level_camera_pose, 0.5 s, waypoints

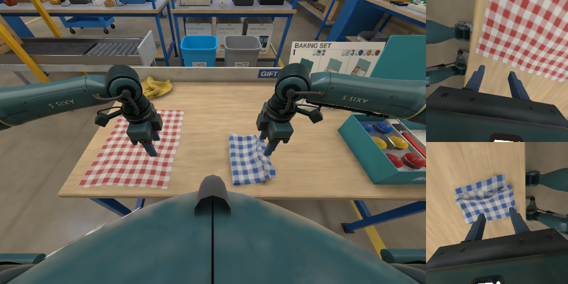R 164 390 302, 0 100 1, 2 1 -100, 52. L -183 393 300, 1 100 0, -8 1 100, 52. Base. Head 0 52. Camera 545, 0 78 62, 100 0 0
R541598326500600501502501400052 L454598325501600500492501600052 B500500500 E500500

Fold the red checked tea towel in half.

R541597325 B498585499 E499500
